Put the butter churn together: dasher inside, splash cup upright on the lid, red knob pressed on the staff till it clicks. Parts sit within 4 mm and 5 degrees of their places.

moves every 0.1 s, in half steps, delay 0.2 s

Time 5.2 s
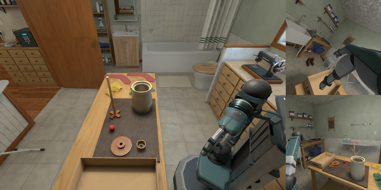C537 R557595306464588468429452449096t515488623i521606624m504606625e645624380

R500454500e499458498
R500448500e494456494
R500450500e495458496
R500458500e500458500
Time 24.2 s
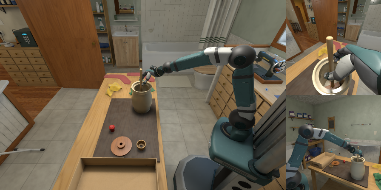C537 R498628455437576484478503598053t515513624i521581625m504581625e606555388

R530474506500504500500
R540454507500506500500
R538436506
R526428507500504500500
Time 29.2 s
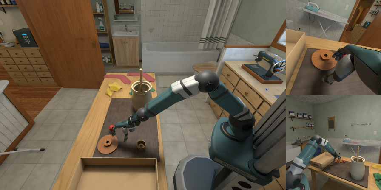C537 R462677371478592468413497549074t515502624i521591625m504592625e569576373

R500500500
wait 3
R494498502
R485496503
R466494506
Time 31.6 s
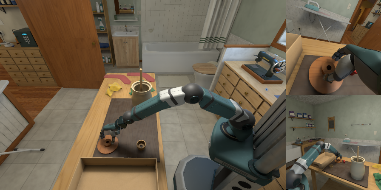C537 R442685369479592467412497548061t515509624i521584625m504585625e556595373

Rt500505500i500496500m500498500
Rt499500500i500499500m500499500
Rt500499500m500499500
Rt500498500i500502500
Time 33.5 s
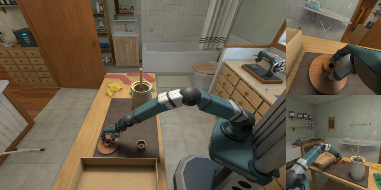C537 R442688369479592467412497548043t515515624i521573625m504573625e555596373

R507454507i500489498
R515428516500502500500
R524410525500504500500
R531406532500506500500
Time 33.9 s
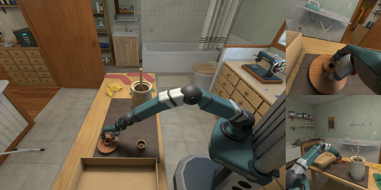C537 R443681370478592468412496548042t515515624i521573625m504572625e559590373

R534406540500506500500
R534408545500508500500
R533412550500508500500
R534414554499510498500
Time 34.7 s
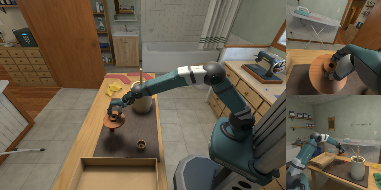C537 R456645388475592470418497558042t515515624i521573625m504572625e577569378

R532422567500512500500
R534422566502512499500
R534420566502512499500
R535422563500512500500
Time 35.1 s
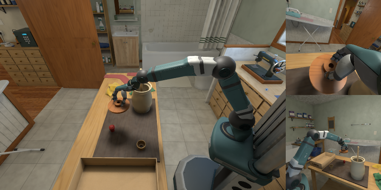C537 R463628403472592472424496565042t515515624i521573625m504572625e586563381

R536422565500512500500
R539422566502512499500
R541424566500512500500t500517498
R544430570500514500500
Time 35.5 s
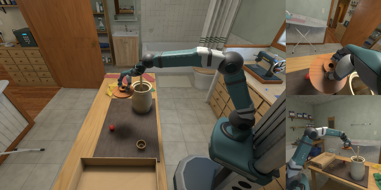C537 R471611417469592475430496571042t515515624i521573625m504572625e593560383

R549440573500514500500
R552450578500516500500
R557462582500518500500
R558478584499518498500
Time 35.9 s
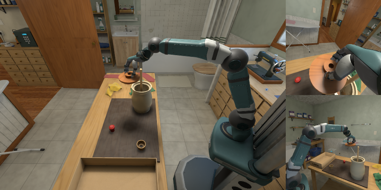C537 R480596431467592478438496578043t514515625i521572625m504572625e598558385

R555492579502516499500
R548504569502514499500
R534506547500510500500
R519506528500506500500
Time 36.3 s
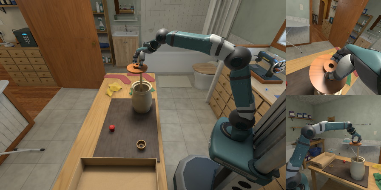C537 R492591449465592482448496585043t514515625i521572625m504572625e602556388

R509504513
R503500505
hold
hold
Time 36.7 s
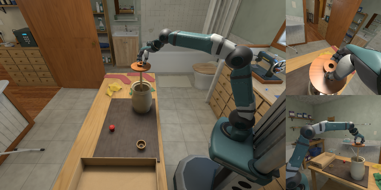C537 R496592456464592484453496588043t514515625i521572625m504572625e604556389

hold
R499502503499502498500
R501508504497502499500
R501516504497502499500
R501522502
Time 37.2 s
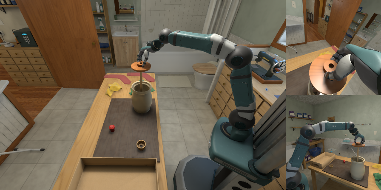C537 R496592456464592484453497588043t514515625i521572625m504572625e604556390

R500524500t502518497m500495499
R500528500
R500542500
R501562502
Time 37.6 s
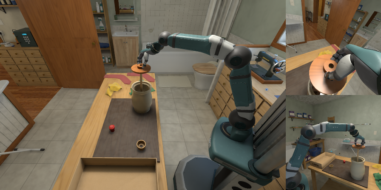C537 R496597457464592483454498589043t514515625i521572625m504572625e603556390

R501574502
R501580502
R503582501
R503580501
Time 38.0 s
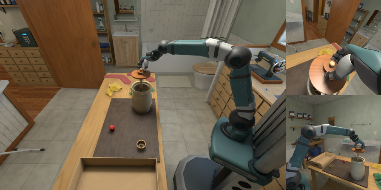C537 R496609457464592483454498589043t515515624i521573626m504573625e603557390

R503574501500502500500
R503564501
R503548501
R501534502
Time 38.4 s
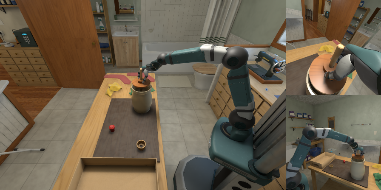C537 R496627457464592483454498589043t515515624i521573626m504573625e601558392

R501520502
R500512500
R500504500500500500500
hold
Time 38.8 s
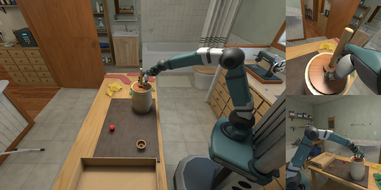C537 R497635457464592483454498589043t515515624i521573626m504573625e599559393

hold
Rt501509499i499494499m500497499
Rt501500500i500499500m500499500
Rt500498500i500502500m500502500
Rt500496500i500504500m500505500
Rt500491500i500513500m500513500
Rt500481499i500522499m500522499
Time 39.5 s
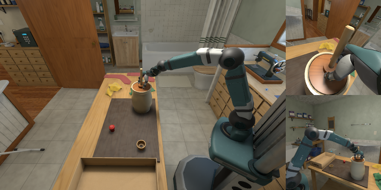C537 R497636457464592484454498589045t515513625i521574626m504573625e599559393

Rt500487500i500518500m500518500
Rt500494500
Ri500502500
hold
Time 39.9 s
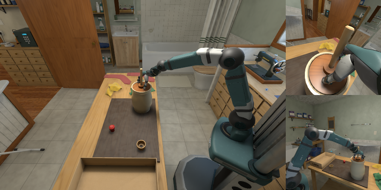C537 R497636457464592483454498589080t515498624i521593625m504593625e599559393

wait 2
R502496499
R504490499
R519478497500502500500
R541462490
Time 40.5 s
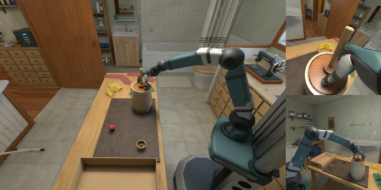C537 R497635457464592483454498589082t515498625i521595626m504596625e599559393

R558454476500502500500
R567456456
R561474436500496500500
R543496416500490500500
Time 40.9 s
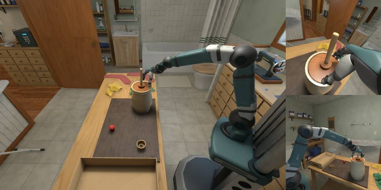C537 R506627453463592484456498590082t515498625i521595625m504596625e607555388

R522516406499486498500
R505528403499482498500
R493536402499480498500
R485542402500480500500
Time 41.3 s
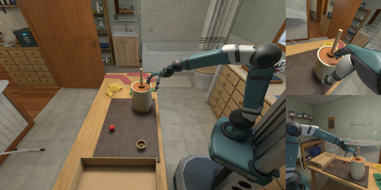C537 R515628433465592482448497585082t515498625i521595625m504596625e621550376

R482544404500480500500
R479546406500478500500
R474548407500478500500
R471550406500480500500
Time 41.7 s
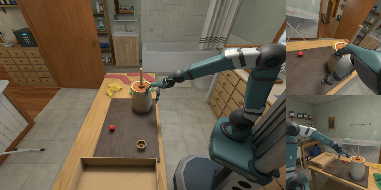C537 R512636415468592478437497577082t515498625i521595625m504596625e622550374

R471550409498480501500
R469554410500480500500
R470558414500480500500
R470564419500482500500
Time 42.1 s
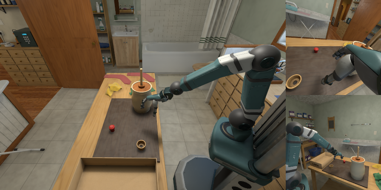C537 R506649393473592473424497565082t515498625i521595625m504596625e614551374

R474570424498484501500
R478576426498484501500
R481576436500486500500
R486572449500490500500
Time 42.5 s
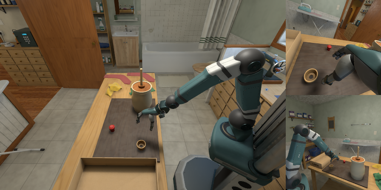C537 R501662379476592469417497556082t515498625i521595625m504596625e604554374

R492558467498494501500
R497536485
R499516496500498500500
hold
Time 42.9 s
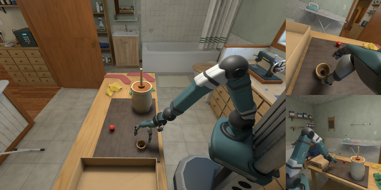C537 R498676370478592468413497550082t515498625i521595625m504596625e591560372

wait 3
R500500500
hold
hold
R497508492t500509500i500495500m500495500
R493518486500496500500
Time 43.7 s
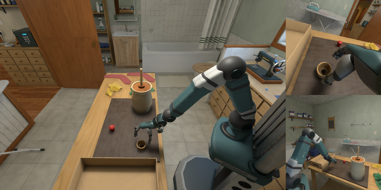C537 R498677369478592468413497549082t515498625i521595625m504596625e589561372

R490532481501496502500t500503500m500495500
R491542479499496503500t500503500i500495500m500495500
R496540486t500499500i500499500m501500500
R499528496t501504500i500498500m500499500
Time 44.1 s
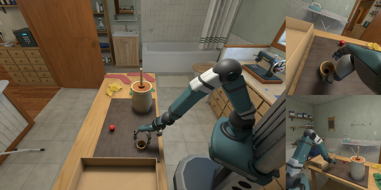C537 R497683366479592467412496547071t515505625i521590625m504591625e585563371

R500514500t500502500i500498500m500497500
Rt500502500i500497500m500498500
Ri500498500m500498500
Rt500504500i500497500m500499500
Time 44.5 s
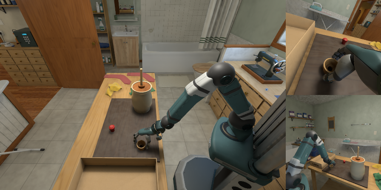C537 R496688365478592467412496547065t515507625i521587625m504588625e580566371

Rt500503500i500495500m500495500
Rt500503500
Rt500503500i500495500m500495500
Ri500495500m500495500
Rt500503500i500495500m500495500
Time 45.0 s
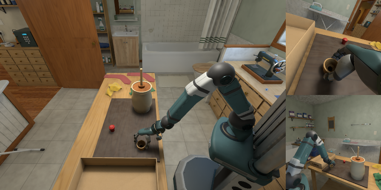C537 R496688365478592467412496547057t515510625i521582625m504583625e580566371

Rt500499500i500501500m500495500
Ri500501500m500498500
Rt500505499i500497499
Rt501511499i500492499m500498499
Rt501515499i500490499m500497499
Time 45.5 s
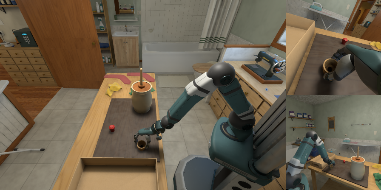C537 R496688365478592467412496547054t515510625i521580626m504578626e580566371

Ri500492499m500496499
R501492502t500514498i499491499m500494499
R502480506
R502454518500504500500
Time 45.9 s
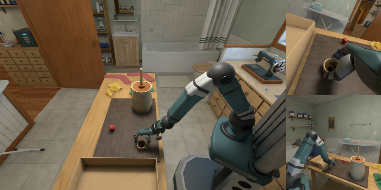C537 R496688365478592467412496547051t515512625i521578625m504579625e580566371

R505430533500508500500
R508416548500510500500
R508412559500512500500
R509412564500514500500
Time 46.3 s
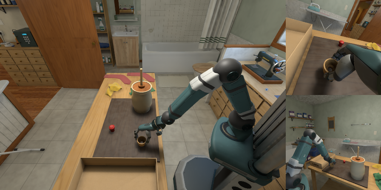C537 R497676370477592468414496550051t515512624i521578625m504578625e591559373

R509414568500514500500
R509416571502514499500
R510416573501514497500
R508416574500516500500
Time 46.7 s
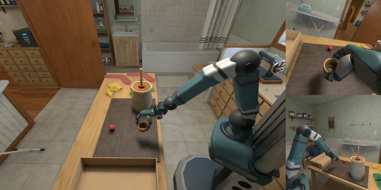C537 R499659382474592470418496558051t515512624i521578625m504578625e602554374

R509418575500516500500
R509420575500516500500
R509420575500516500500
R509418575500514500500
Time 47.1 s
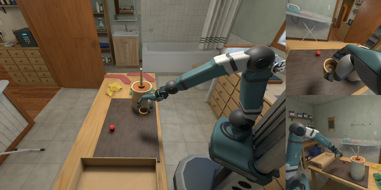C537 R501639400471592473427496568051t515512624i521578625m504578625e615551375

R509416575502514499500
R511418574500514500500
R511418574500514500500
R510418577500514500500
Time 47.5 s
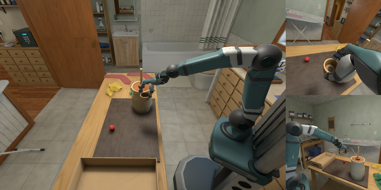C537 R502623413469592476434497575051t515512624i521578625m504578625e618550375

R509422578500514500500
R506426582500514500500
R504432586501514502500
R501442593501516502500
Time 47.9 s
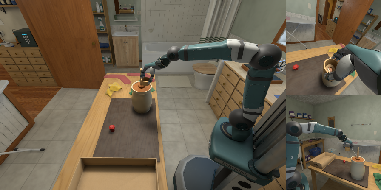C537 R504605430466592480443497582051t515512624i521578625m504578625e618550377

R497452598500516500500
R494468595500514500500
R490484586502510499500
R492496560503506501500
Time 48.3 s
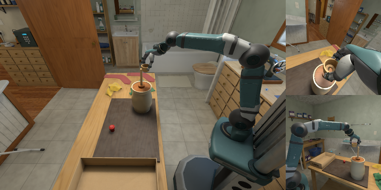C537 R504592449464592484452497588051t515512624i521578625m504578625e612553383

R496500534501504502500
R502498513
R502500503
hold
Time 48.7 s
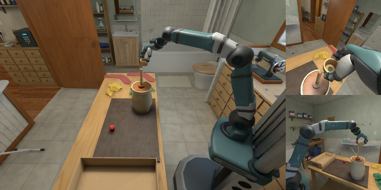C537 R502590463463592486457496590051t515512624i521578625m504578625e605556391

hold
hold
R494502494500498500500
R487504487500496500500
R478508474502492499500
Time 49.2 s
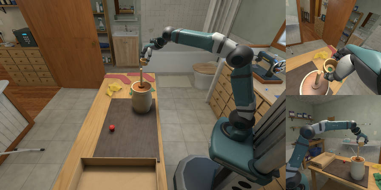C537 R502590463463592487457496590051t515512624i521578625m504578625e605556391

R472514466502490499500
R478520474
R490526488500496500500
R498526497
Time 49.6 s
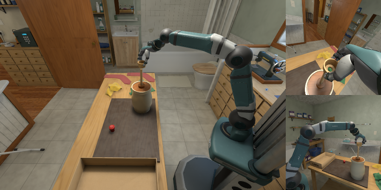C537 R497593457465592485452496588051t515512624i521578625m504578625e604556390

R499528498
R500544500
R498564501
R498578501
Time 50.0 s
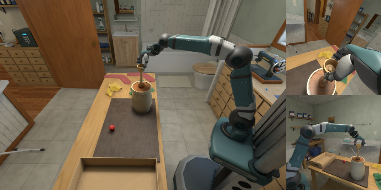C537 R496599456465592485452496587051t515512624i521578625m504578625e604556389

R500584500
R500580500
R501570502
R501554502
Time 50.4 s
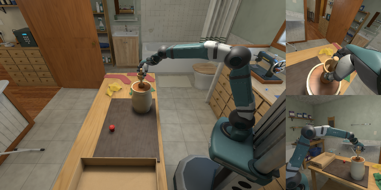C537 R496616456465592485452496587051t515512624i521578625m504578625e603557390

R501538502
R500524500
R500514500
R500508500
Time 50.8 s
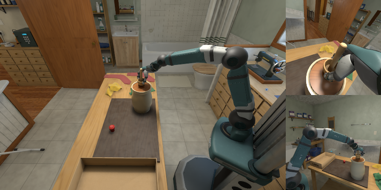C537 R496627457465592485452496587051t515512624i521578625m504578625e601558391

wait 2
Rt500507500i500495500m500497500
Rt499500500i500499500m500499500
Rt500498500i500502500m500502500
Rt500496500i500504500m500504500
R500500500t500491500i500512500m500512500
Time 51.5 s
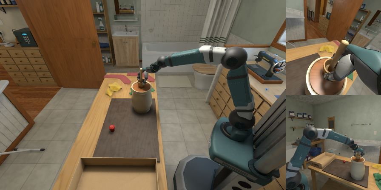C537 R496628457465592485452496587052t515511624i521578625m504578625e601558392

Rt500491500i500511500m500511500
Rt500495500
Ri500502500
Rt500501500
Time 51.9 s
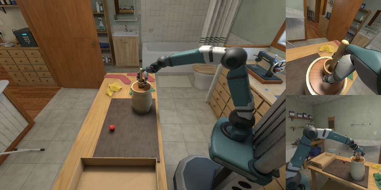C537 R496628457465592485452496587072t515502624i521589625m504589626e601558392

hold
R500496500
R501488502
R501468502
R502440503
R493426497500498500500
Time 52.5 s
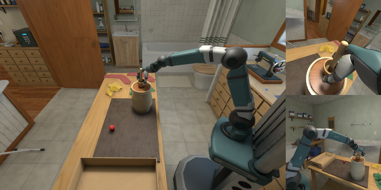C537 R496627457465592485452496587072t515503624i521590625m504591625e601558392

R477430484500494500500
R456450467501488497500
R440478446504480495500
R428504435506474494500
